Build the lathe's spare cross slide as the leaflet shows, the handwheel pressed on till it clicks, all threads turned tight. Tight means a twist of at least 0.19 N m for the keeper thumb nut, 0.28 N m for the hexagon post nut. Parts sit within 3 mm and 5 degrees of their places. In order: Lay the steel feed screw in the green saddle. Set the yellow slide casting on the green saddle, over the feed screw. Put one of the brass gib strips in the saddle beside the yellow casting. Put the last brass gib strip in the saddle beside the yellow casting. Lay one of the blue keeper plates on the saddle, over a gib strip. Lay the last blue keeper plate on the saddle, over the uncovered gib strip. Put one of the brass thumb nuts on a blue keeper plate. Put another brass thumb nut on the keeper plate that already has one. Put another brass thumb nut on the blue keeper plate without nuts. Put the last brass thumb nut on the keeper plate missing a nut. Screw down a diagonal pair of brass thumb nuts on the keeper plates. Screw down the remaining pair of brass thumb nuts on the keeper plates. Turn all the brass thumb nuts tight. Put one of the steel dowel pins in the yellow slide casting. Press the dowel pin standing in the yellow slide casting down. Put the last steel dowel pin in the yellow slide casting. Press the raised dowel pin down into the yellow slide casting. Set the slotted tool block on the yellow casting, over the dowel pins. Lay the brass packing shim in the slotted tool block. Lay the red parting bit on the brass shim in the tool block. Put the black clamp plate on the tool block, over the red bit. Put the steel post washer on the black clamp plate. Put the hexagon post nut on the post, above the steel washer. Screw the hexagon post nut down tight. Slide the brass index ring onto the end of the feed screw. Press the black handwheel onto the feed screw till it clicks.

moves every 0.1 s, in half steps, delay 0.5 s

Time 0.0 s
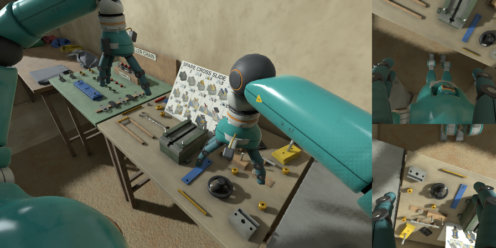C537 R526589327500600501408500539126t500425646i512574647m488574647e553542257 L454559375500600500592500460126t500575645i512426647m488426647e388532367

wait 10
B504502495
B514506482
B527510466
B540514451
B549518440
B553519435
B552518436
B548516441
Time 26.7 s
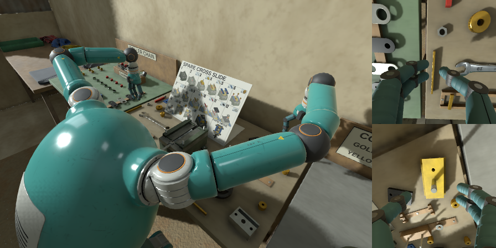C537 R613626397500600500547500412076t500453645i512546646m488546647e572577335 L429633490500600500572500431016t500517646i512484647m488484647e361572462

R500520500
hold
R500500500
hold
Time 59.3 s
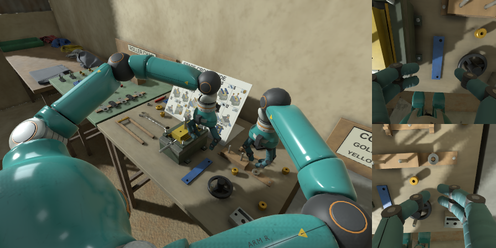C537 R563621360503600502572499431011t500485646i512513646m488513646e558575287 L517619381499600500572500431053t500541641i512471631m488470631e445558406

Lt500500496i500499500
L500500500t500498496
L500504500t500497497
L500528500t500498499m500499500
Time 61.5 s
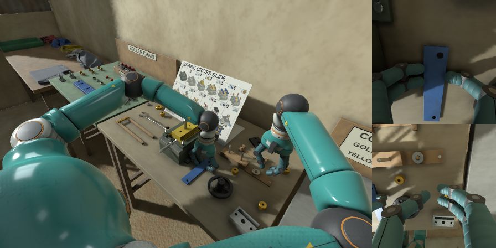C537 R569621354501600500572499431011t500485646i512513646m488513646e560576281 L518652381500600500572500430029t500524630i512478631m488478630e451575408

Lt500482491
Li500515493
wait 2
L500498500
L501494502
L501488502
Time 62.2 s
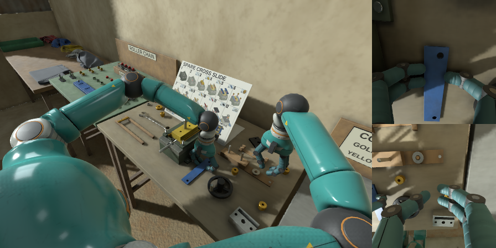C537 R569621354501600500572499431011t500485646i512513646m488514646e560576281 L518652381501600500572500430026t500524629i512480630m488480630e451575408

L500482500
L499468498t500481488
L500450500
L499424506
L498402514498500501500
L495394538496500505500
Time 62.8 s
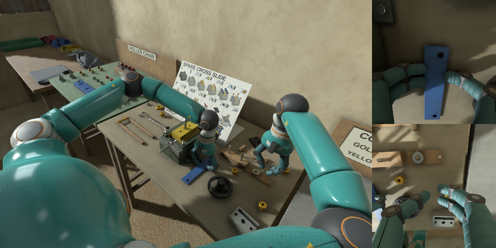C537 R569621354501600500572499431011t500485646i512513646m488514646e560576281 L518650381500600500572500430026t500524630i512480630m488480630e451575408

L493402562493500507500
L490408574490500510500
L489418580490498510500
L490454581491500509500
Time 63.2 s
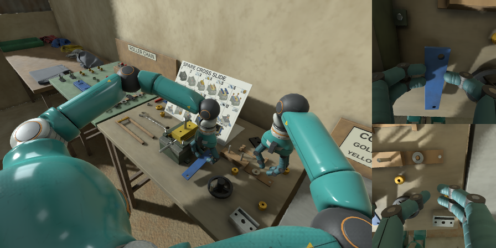C537 R569621354501600500572499431011t500485646i512513646m488513646e560576281 L518637382500600500572500430026t500524630i512480630m488481631e449570408

L489494577493500507500
L492536547495500506500
L497558517e500524510
L498542501e500514507
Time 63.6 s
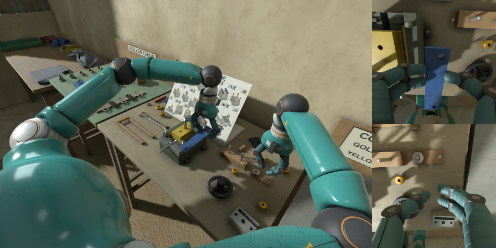C537 R569621354501600500572499431011t500485646i512513646m488513646e560576281 L515616396495600494572500430026t500524630i512480630m488481631e445563408

L499512498i500514494e498500501
Le499494498
hold
hold
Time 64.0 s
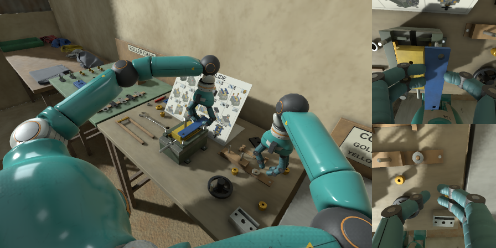C537 R569621354501600500572499431011t500485646i512513646m488513646e560576281 L513616408491599489572499431026t500524630i512480630m488481631e445565410

L498504501494498499500
L497506502489496498500
L497508502489498498500
L498510501492498499500
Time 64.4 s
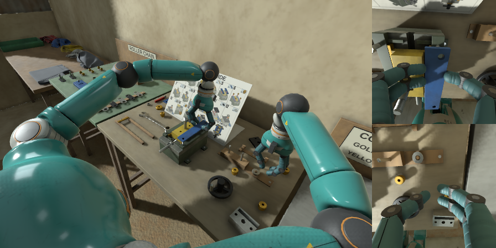C537 R569621354501600500572500431011t500485646i512513646m488514646e560576281 L513621409490599489572499430026t500524630i512480630m488481631e445567411

L498508501
L498508501498500501500
L500510500
L500510500t500480486i500513495
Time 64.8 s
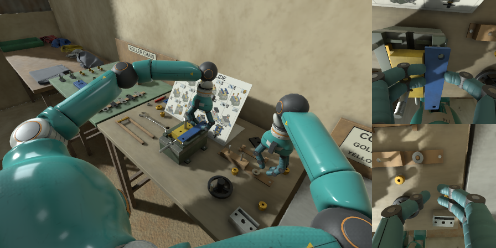C537 R569622354501600500572499431011t500485646i512513646m488513646e560576281 L513622409491599485573496432026t500524630i512480630m488481631e444568412

hold
L500498500
hold
hold
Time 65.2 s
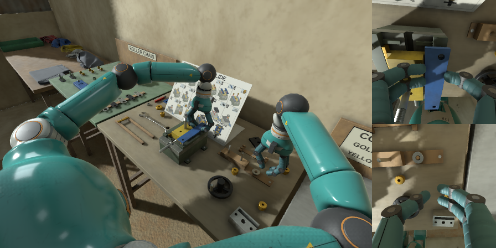C537 R569621354501600500572499431011t500485646i512513646m488514646e560576281 L512624409492598482573493432026t500524630i512480630m488481631e443570413

hold
hold
hold
L499500498t500488492i500508497m500509495
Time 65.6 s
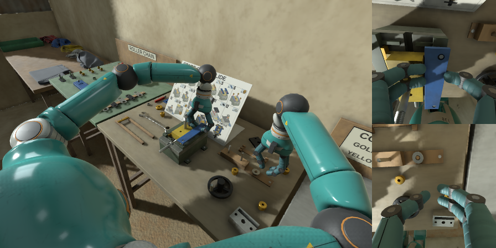C537 R569621354501600500572499431011t500485646i512513646m488513646e560576281 L513625409492598482573494432026t500523630i512480630m488480631e444570413

Lt500498499i500502500m500502499
Lt500501500i500499500m500499500
Lt500503500i500497500m500497500
L500502500t500506500i500494500m500493500
Lm500494500
Lt500502500i500495501
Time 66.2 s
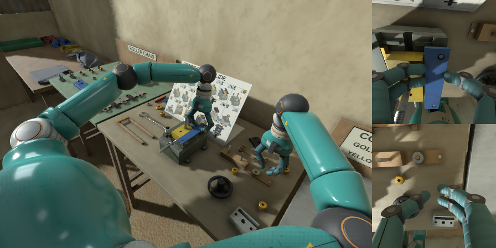C537 R569621354501600500572499431011t500485646i512513646m488513646e560576281 L512625409492598482573494432026t500523630i512480630m488480631e444570413

Li500496501
Lt500499500
Li500496502
hold
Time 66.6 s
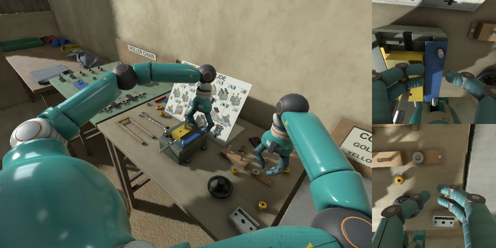C537 R569621354501600500572499431011t500485646i512513646m488514646e560576281 L512625409492598482573493432030t500526630i512478630m488478631e444570413

Li500496502
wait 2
R515508477500494500500t500493500i500507500m500507500 L500474500t500501500i500495502m500498500
R531518451500488500500t500488500i500512500m500512500 L500444500i500494502
R544524428500486500500 L500418500i500499500
R553530417500482500500 L499402498i500502499
R556532413500480500500 L499396498
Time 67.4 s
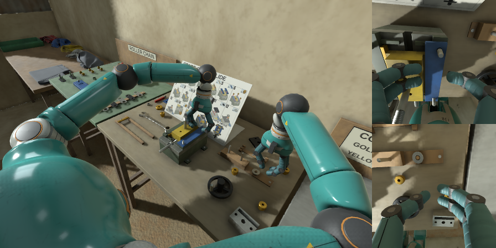C537 R569621354501600500572499431011t500485646i512513646m488513646e560576281 L512625409492598482573494432036t500527630i512474630m488474631e444570413

R552530415500480500500 L500400500500500500500
R546526427500484500500 L500414500
R536520444500488500500 L500434500
R522512469500492500500 L500464500
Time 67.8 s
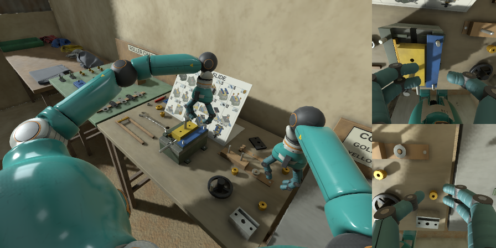C537 R576626342501600500578499437032t500474646i512524646m488524646e561577272 L512611409492598482573493432040t500528630i512470632m488472631e444566411

L500490500
hold
hold
hold
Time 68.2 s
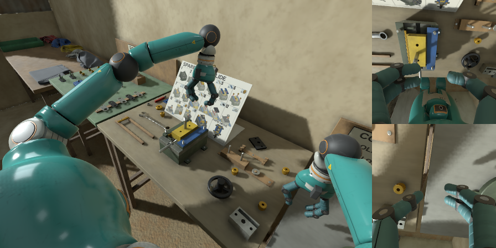C537 R587632325501600500586499449035t500473646i512525646m488525646e560579257 L512591409492598481573493432039t500529630i512472631m488472631e448557403

B506504500
L500500500 B518510500
B530517500
B540523500
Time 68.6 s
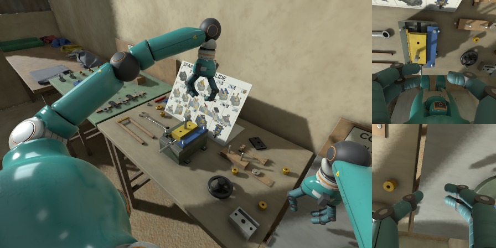C537 R589633322501600500587499451035t500473646i512525646m488525646e559579254 L512588409492598481573493432039t500529630i512472631m488472631e450556400

B547527500
B551530500
B551530500
B548528500
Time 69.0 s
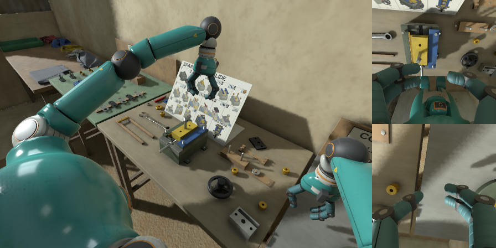C537 R590633327501600501587499451035t500473646i512525646m488525646e560579258 L513587413492598482573493432039t500529630i512472631m488472631e451556404

B542524500
B534519500
B523513500
B510506500
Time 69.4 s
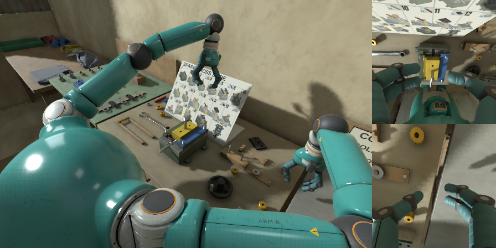C537 R595633348501600500587499451035t500473646i512525646m488525646e566579280 L518588435492598481573493432039t500529630i512472631m488472631e456556426

hold
hold
hold
hold
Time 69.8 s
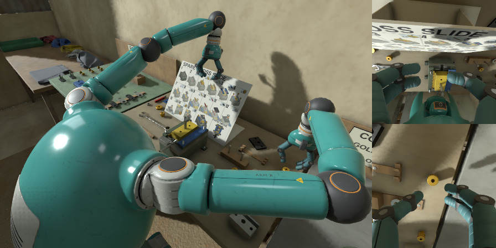C537 R601633370501600500587499451035t500473646i512525646m488525646e571579302 L524588457492598481573493432039t500529630i512472631m488472631e461556447

hold
hold
hold
R500520500 L479494515502476503500
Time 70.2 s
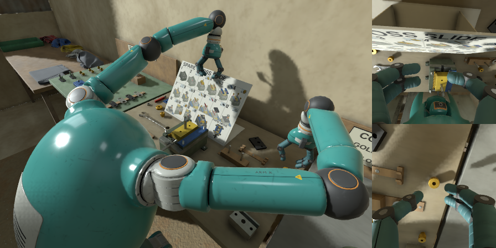C537 R601633372501600500587499451035t500473646i512525646m488525646e572579304 L524588458492598481573493432039t500529630i512472631m488472631e462556450

R501536502 L456488532507448507500
R500526503 L441482545510430510500
R500508500 L433478551511418512500
L432478556511410512500
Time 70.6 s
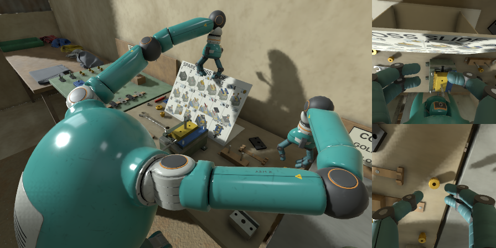C537 R601633373501600500587499451035t500473646i512525646m488525646e572579304 L524588459492598481573493432039t500529630i512472631m488472631e462556450

L435478560510410510500
L440484563510410510500
L442492567510408510500e451484514
L448496568510410507500
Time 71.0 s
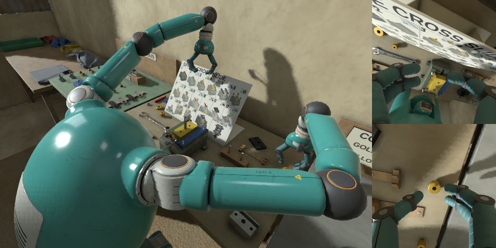C537 R601638373501600500587499451035t500473646i512525646m488525646e572581304 L514585467493598484595501468039t500529630i512472631m488472631e452553457

L450496571510410507500
L455498574510408507500
L459500577509408506500
L462502577508408504500
